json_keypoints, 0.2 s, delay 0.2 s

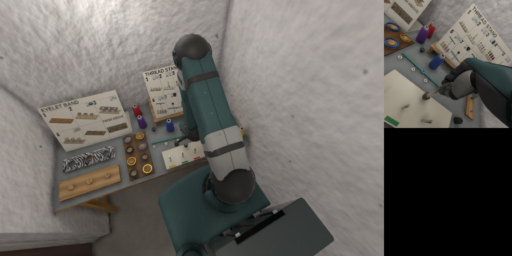R 437 -26 172, 0 0 -100, 99 -11 0, 6, tips 15 34 125, 21 56 126, 4 54 125. Base. Camera 1 143 1021, 46 -23 -86, -44 -90 0
{"arm": {"points": [436.7, -26.1, 291.8, 424.1, -24.6, 171.8, 449.6, -27.5, 171.8], "thumb": [15.0, 34.0, 124.6], "index": [21.1, 55.5, 125.9], "middle": [3.8, 53.9, 125.4]}, "base": [0.0, 0.0, 0.000]}

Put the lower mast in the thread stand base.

{"arm": {"points": [439.2, -27.1, 278.1, 429.3, -26.0, 158.1, 449.2, -28.2, 158.1], "thumb": [18.8, 46.2, 120.4], "index": [20.1, 43.9, 121.3], "middle": [3.9, 53.2, 125.0]}}
